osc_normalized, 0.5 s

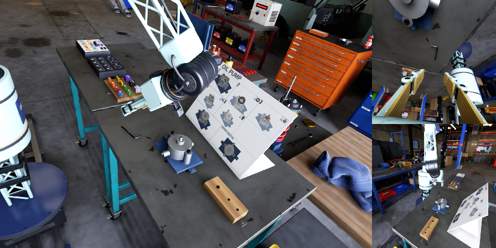R 493 -455 157, -14 70 -70, -98 -21 0, 70. Base. Camera 197 -1081 631, 53 60 -61, 81 -56 16

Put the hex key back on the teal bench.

done
